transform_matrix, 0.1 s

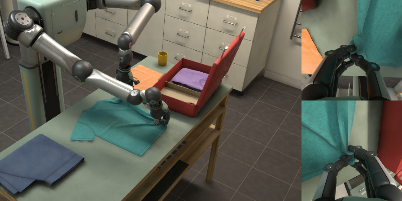R 690 60 33, -1 46 -89, -2 89 46, 0, tips 0 -8 146, 23 -1 146, 0 10 149, -23 -2 145. L 416 96 65, -10 7 -99, -12 -99 -6, 0, tips 0 7 145, 23 -1 145, 0 -11 148, -23 1 145. Base. Camera 1439 -1212 1190, -44 69 -58, 82 57 5
right matrix: -1.000 -0.018 -0.009 0.690 -0.020 0.888 0.459 0.060 0.000 0.459 -0.888 0.033; gripper: 0.000; thumb: 0.000 -0.008 0.146; index: 0.023 -0.001 0.146; middle: 0.000 0.010 0.149; ring: -0.023 -0.002 0.145
left matrix: 0.988 -0.124 -0.096 0.416 -0.118 -0.991 0.068 0.096 -0.103 -0.056 -0.993 0.065; gripper: 0.000; thumb: 0.000 0.007 0.145; index: 0.023 -0.001 0.145; middle: 0.000 -0.011 0.148; ring: -0.023 0.001 0.145
base: 0.000 0.000 0.000

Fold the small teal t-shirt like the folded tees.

right matrix: -1.000 -0.017 -0.010 0.693 -0.020 0.840 0.542 0.056 -0.001 0.542 -0.840 0.036; thumb: 0.000 0.003 0.141; index: 0.023 -0.002 0.145; middle: 0.000 -0.002 0.145
left matrix: 0.991 -0.056 -0.119 0.417 -0.043 -0.992 0.116 0.076 -0.125 -0.110 -0.986 0.074; thumb: 0.000 -0.004 0.140; middle: 0.000 0.000 0.145; ring: -0.023 0.000 0.145
